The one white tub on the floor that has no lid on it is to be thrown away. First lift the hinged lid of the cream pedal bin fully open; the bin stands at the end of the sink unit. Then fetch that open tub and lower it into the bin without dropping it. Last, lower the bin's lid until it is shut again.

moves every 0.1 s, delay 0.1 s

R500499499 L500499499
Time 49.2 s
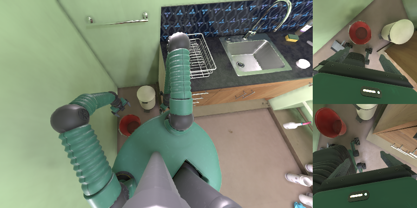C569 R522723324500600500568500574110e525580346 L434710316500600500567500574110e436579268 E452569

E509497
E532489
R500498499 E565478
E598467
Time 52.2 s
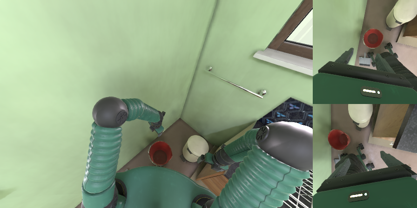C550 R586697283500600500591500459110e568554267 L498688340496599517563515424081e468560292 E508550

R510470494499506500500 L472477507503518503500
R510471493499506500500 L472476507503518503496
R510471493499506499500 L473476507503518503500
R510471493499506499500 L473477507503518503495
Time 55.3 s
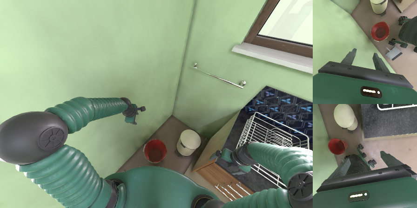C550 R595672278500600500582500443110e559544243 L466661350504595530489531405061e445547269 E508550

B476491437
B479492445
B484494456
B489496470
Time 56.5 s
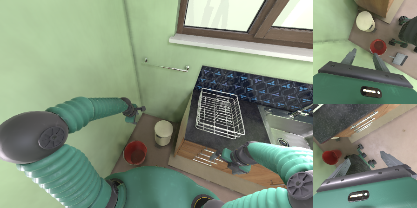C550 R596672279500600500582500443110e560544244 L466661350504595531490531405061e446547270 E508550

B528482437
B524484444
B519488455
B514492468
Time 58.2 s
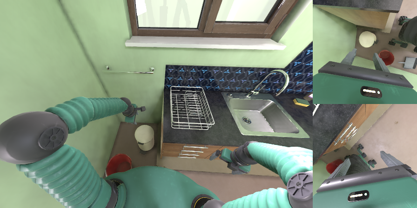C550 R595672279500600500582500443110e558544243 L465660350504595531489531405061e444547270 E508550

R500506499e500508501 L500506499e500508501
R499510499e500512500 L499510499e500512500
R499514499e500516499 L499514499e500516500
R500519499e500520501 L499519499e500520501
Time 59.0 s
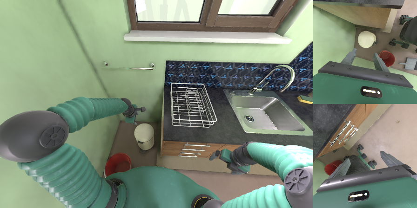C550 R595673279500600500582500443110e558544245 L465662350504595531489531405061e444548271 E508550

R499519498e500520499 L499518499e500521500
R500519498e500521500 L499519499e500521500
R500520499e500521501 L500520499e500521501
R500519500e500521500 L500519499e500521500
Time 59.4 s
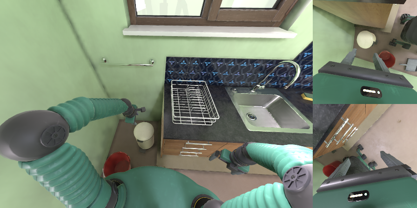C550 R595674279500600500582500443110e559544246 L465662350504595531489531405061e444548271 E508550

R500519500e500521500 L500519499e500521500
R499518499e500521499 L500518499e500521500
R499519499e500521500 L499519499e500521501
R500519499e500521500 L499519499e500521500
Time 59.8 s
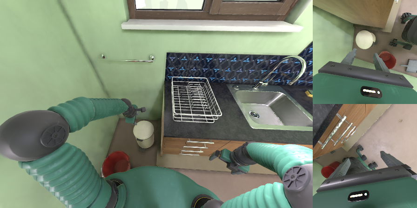C550 R595674279500600500582500443110e558544245 L465662350504595531489531405061e444548271 E508550

R500520499e500521501 L500520499e500521501
R500519499e500520500 L500519499e500521500
R500519499e500521501 L500519499e500521501
R500520499e500521501 L500519499e500521501
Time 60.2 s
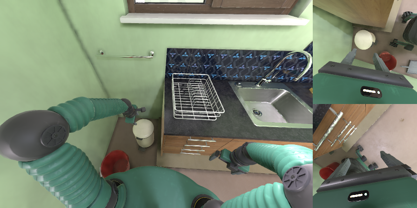C550 R595674279500600500582500443110e559544245 L465662350504595531489531405061e444548271 E508550

R499520499e500521501 L499520500e500521501
R499519500e500521500 L499519500e500521501
R500518500e500520499 L500518499e500521500
R500519499e500521500 L500518499e500521500
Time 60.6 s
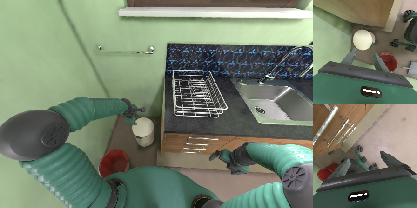C550 R595674279500600500582500443110e559544246 L465662350504595531489531405061e444548271 E508550

R500519499e500521500 L500519499e500521500
R500519499e500521499 L500519499e500521500
R500519499e500521500 L500520499e500521501
R499519499e500520500 L500519499e500521500
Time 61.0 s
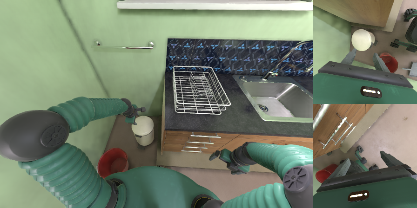C550 R595673279500600500582500443110e559544245 L465662350504595531489531405061e444548271 E508550

R499516500e499520497 L500516499e500520498
R500511499e499518494 L499511499e501518496
R500507499e499511496 L499506499e500511498
Re500504500 Le500505500
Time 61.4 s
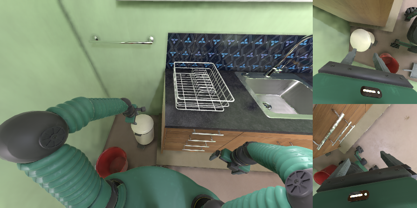C550 R595672279500600500582500443110e558544243 L465661350504595531489531405061e444547270 E508550

L500500500
hold
hold
hold
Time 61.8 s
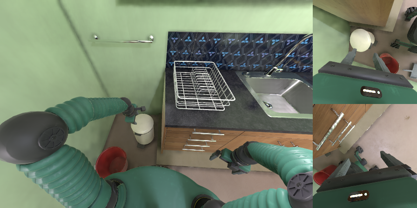C550 R595672279500600500582500443110e558544243 L465660350504595531489531405061e444547270 E508550

R500500499 L499500499
R500503499e500504501 L499503499e500504500
R500507500e500509500 L500507499e500509500
R500511500e500513499 L500511499e500513500
R500515499e500517500 L500515500e500517500
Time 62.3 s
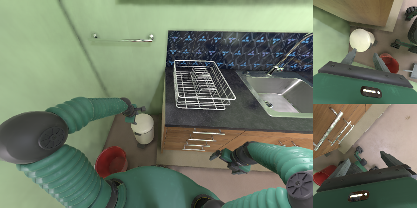C550 R595672279500600500582500443110e558543244 L465661350504595531489531405061e444547270 E508550

R499520499e500520501 L500519500e500520501
R499523500e501522504 L500523499e499522503
R500525500e501522507 L499525499e499522504
R500522499e501521504 L499523499e499521502
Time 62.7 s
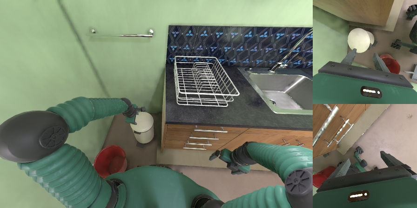C550 R595673279500600500582500443110e558543245 L465662350504595531489531405061e444547271 E508550

R500519499e500520500 L500519499e500520501
R500518499e500520500 L500518499e500520500
R500520499e500521501 L500519500e500521501
R500519500e500521500 L500519500e500521500
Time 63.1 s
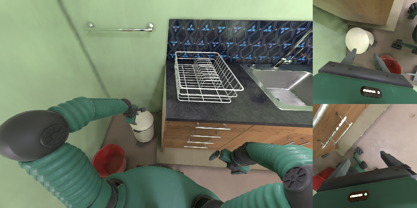C550 R595674279500600500582500443110e559543246 L465662350504595531489531405061e444547271 E508550

R500519500e500521500 L500519499e500521500
R500520499e500521501 L500520499e500521501
R499520499e500521500 L500520499e500521501
R499518500e500520498 L500518499e500521499
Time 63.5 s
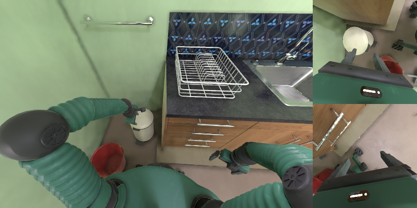C550 R595674279500600500582500443110e559543246 L465662350504595531489531405061e444547271 E508550

R500519499e500521500 L499518499e500521500
R500520499e500521502 L499520500e500521501
R500519500e500521501 L500520500e500521501
R500519500e500521500 L500519499e500521501
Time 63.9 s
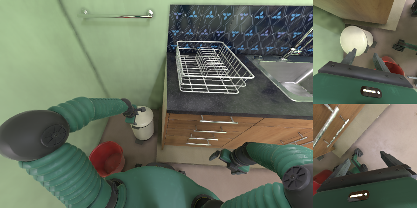C550 R595674279500600500582500443110e559543246 L465662350504595531489531405061e444547271 E508550

R500518499e500521499 L500518499e500521499
R500520499e500521501 L500520500e500521501
R500520500e500521501 L500520500e500521501
R499519500e500521500 L500519499e500521500
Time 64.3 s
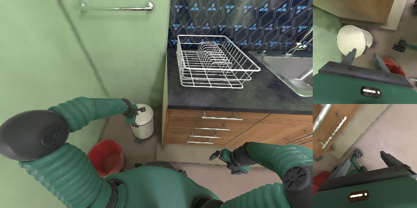C550 R595674279500600500582500443110e559543246 L465662350504595531489531405061e444547271 E508550

R499519499e500521499 L500518499e500521499
R500520499e500521500 L500519499e499521500
R500520500e500521500 L500520500e499521501
R500520500e500521501 L499520500e500521501
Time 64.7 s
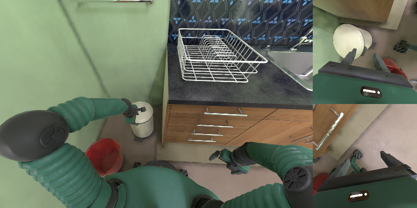C550 R595674279500600500582500443110e559543245 L466662350504595531489531405061e444547271 E508550

R500518499e500521499 L499518500e500521500
R500515499e499520495 L500515499e501520497
R500510500e499516494 L500510499e501516496
R500506500e499510497 L500506500e500510498
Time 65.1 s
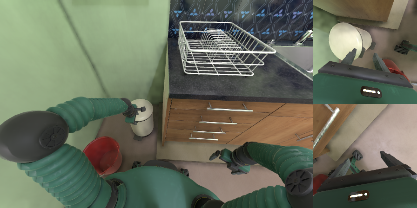C550 R595672279500600500582500443110e558543245 L465661350504595531489531405061e444547271 E508550

hold
hold
L499500500501500500500
L496505503504500501500
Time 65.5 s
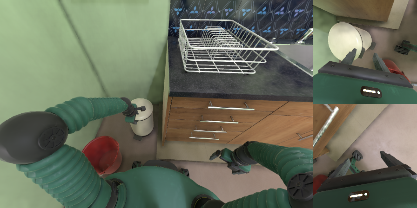C550 R595672279500600500582500443110e558544243 L465660350504595531489531406061e444547270 E508550

L492510506508500501503
L491512507510500501500
L492511506510501501500
L492511507510501501500
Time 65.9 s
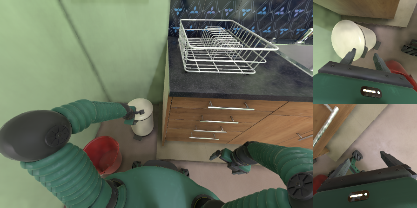C550 R595672279500600500582500443110e558544244 L462665353502591541489541410064e446548271 E508550

L494508505508500500500
L498503501504500500500
Le512499499
hold
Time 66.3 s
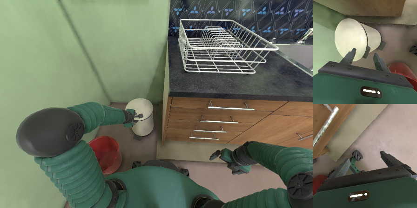C550 R595672279500600500582500443110e558544244 L461668355503587549488549414064e452548273 E508550

hold
Le505500500
hold
L497505503505501500500e513503506
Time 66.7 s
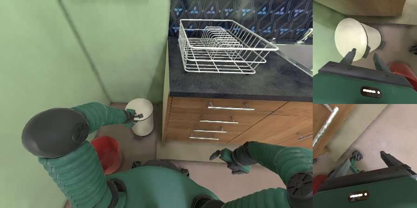C550 R595672279500600500582500443110e558544244 L461668355502587549488549414064e454548273 E508550

L491514508512501501503e523508517
L487519512516501502500e526515528
L484519513518500502500
L485519512518501502500
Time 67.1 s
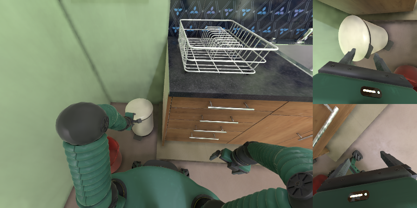C550 R595672279500600500582500443110e558544244 L457675359502577563486563424067e462551279 E508550

L486519512517501502500
L490518512514500501500
L496516513509500501500
L501512513
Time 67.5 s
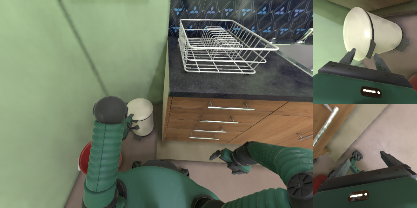C550 R595672279500600500582500443110e558544243 L452683364501562578484577439067e468564297 E508550

L503509511
L502500507
L501487504
L501473504
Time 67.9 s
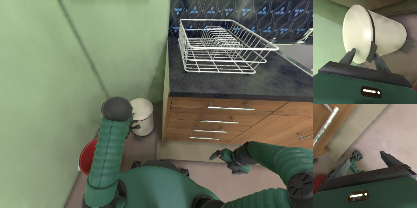C550 R595672279500600500582500443110e558544243 L452685368501561579483578440067e469569301 E508550

L502465506499500500500
L504457512498501500500
L505452518498501500500
L506450522499501499500
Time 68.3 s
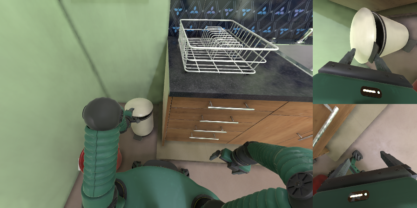C550 R595672279500600500582500443110e558544244 L453670372501563578483577438068e466558290 E508550

L507450526498501499500
L508453529498502499500
L509455532498502499500
L510459537498501500500
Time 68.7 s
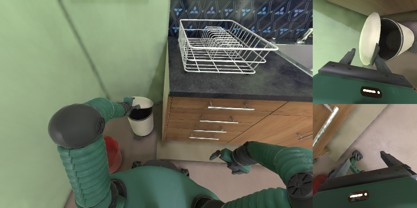C550 R595672279500600500582500443110e558544244 L457650383504566575482574436067e460550277 E508550

L509462541499501500500
L509465542499501499500
L509468543499501499500
L511473543499501499500
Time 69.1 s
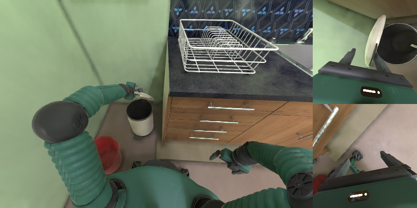C550 R595672279500600500582500443110e558544244 L461635400504569572482572433067e449551281 E508550

L512479541498501499500e495520531
L511484538499501499500e500522530
L510487535500501499500e502523529
L508490531500501500500
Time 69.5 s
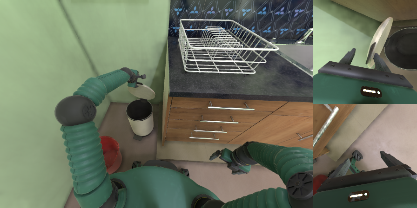C550 R595672279500600500582500443110e558544244 L466628417506571570481569430067e445560293 E508550

L507493527500501500500
L506495523
L506496520500500499500
L505497518
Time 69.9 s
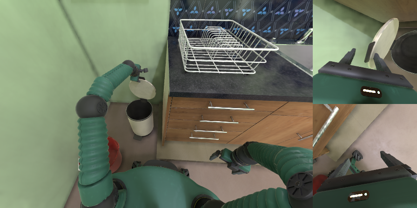C550 R595672279500600500582500443110e558544244 L469626428507573569481568430067e447570304 E508550

L504498517500500500500
L503498511
L501498505
hold
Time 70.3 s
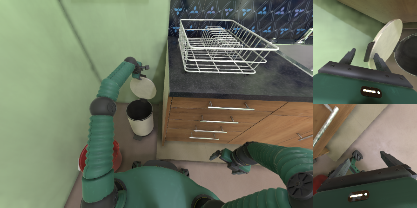C550 R595672278500600500582500443110e558544243 L471626434507573568481568429067e451580311 E508550

hold
L500498498
L499494488
L497491475500500500500
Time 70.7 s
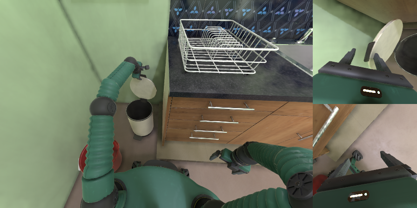C550 R595672278500600500582500443110e558544243 L471626433507573568481568429067e451579311 E508550

L494492460497499500500
L491497451494498500495
L489505447491497499500
L487512446488496499496
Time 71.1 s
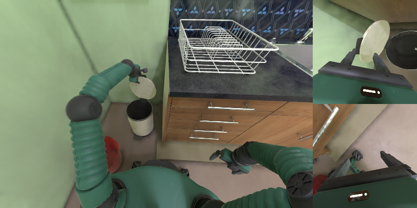C550 R595672279500600500582500443110e558544244 L468624416506576565482565426062e447564298 E508550

L487515446486496499500
L487514446486496499496
L487514446486495500500
L487514446485495500496
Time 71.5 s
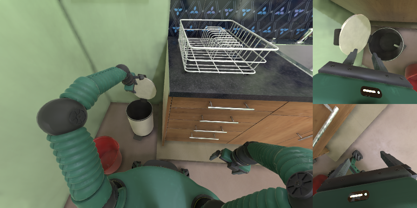C550 R595672279500600500582500443110e558544244 L462630393503586551488551415054e444555286 E508550

L487514446485496499500
L487514446486496499496
L487513446486496499500
L488513446486495499496
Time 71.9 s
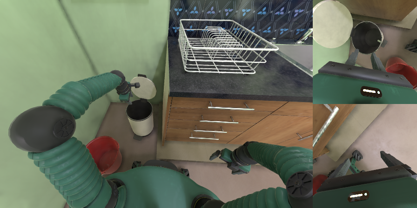C550 R595672279500600500582500443110e558544244 L456637371501594533495533406046e445549275 E508550

L488513446486495500500
L487513446486496500496
L487512447486496499500
L488512449487496499500
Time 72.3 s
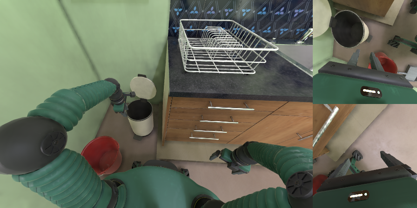C550 R595672279500600500582500443110e558544244 L451643348499599515502515401038e447546266 E508550

L491509459489497499500
L494506470491497499500
L497503483
L499500494498500500497
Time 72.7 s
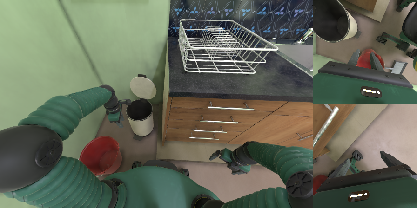C550 R595672279500600500582500443110e558544244 L447647332500600501507501400038e449544261 E508550

L500498499499500500497
hold
hold
L500499500500500500497
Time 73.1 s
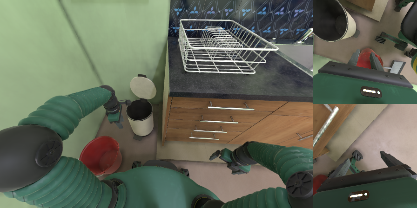C550 R595672279500600500582500443110e558544244 L447647332500600500507500400038e448544261 E508550

L500499500500500500497
hold
hold
E493499
E475497
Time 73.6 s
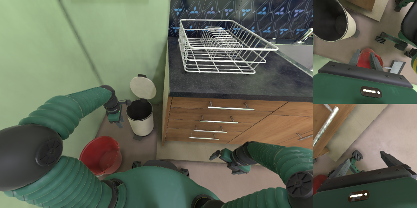C550 R595672279500600500582500443110e558544244 L447647332500600500507500400035e448545261 E508550

E447494
E417491
E388487
E366485
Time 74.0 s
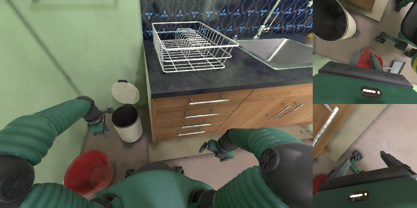C549 R580673300500600500594500465110e553545257 L424648314500600500532500405035e442545247 E494548

E351483
L500499499 E345482
E347482
E359483
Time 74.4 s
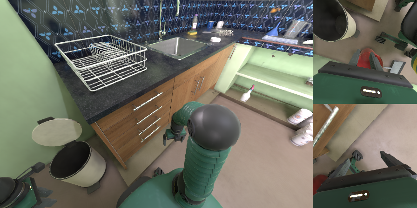C544 R521674333500600500596500530110e526546282 L389649249500600500583500444035e445547207 E456544

E379486
E406489
E438493
hold
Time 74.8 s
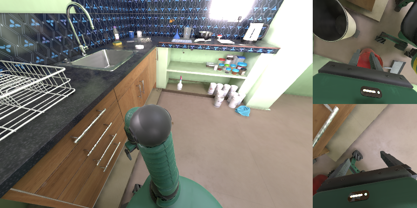C541 R467675328500600500568500573110e496547287 L394650189500600500600500493035e464548181 E426540

hold
hold
hold
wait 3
B498498499
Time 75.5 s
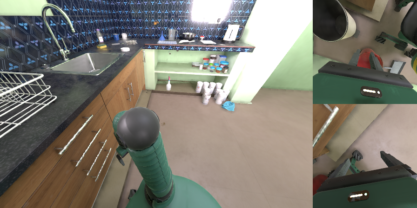C540 R460676325500600500563500578110e492548286 L397651181500600500600500500035e467548178 E422540

B492493496
B484485492
B476477489
B469470486
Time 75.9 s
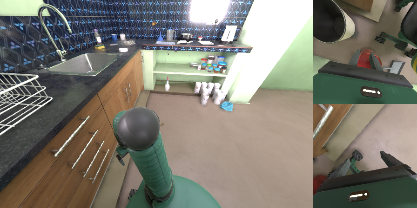C540 R460675326500600500563500578110e493548288 L398651182500600501600500500035e468548179 E422540

B463465482
B458462480
B454459479
B453458478
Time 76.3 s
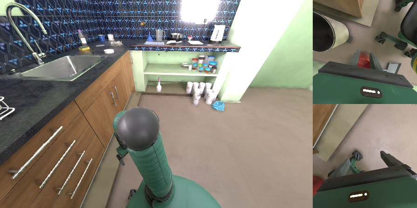C540 R460676326500600500563500578110e492548287 L398651182500600500600500500035e468548178 E422540

B453458478
B455459478
B459462480
B464466483
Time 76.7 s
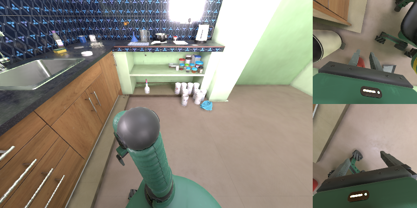C540 R460676325500600500563500578110e492548286 L397651181500600500600500500035e467548178 E422540

B469472485
B476478489
B485486493
B494494496
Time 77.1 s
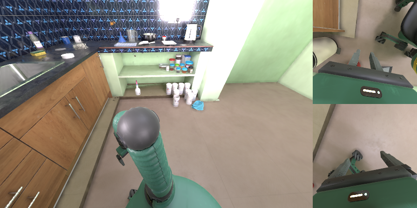C540 R459676325499600500563501578110e492547286 L397650181500600500600500500035e467548177 E422540

B500497498
B502495496
B504490492
B507485488
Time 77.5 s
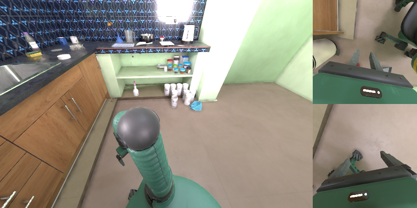C540 R460675325500600500562500578110e492548287 L397651181500600501600500501035e467548178 E422540

B509480484
B510476480
B511473477
B513469473
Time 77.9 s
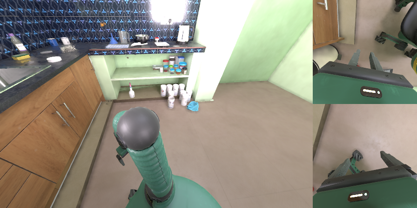C540 R460675326500600500563500578110e492548287 L397651182500600501600500500035e468548179 E422540

B515464469
B516460467
B517456464
B518453460
